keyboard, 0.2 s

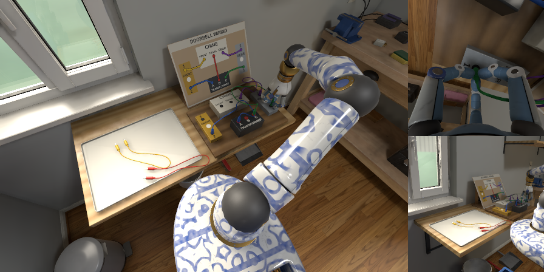R 326 634 603, -1 100 2, -36 -2 93, 7, tips 0 -12 132, 11 6 131, -9 5 131. Base. Camera 1538, 0 84 55, 100 0 0

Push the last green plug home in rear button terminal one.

> f6 x7 thumb 0 -1 1 index 2 2 3 middle -2 1 2
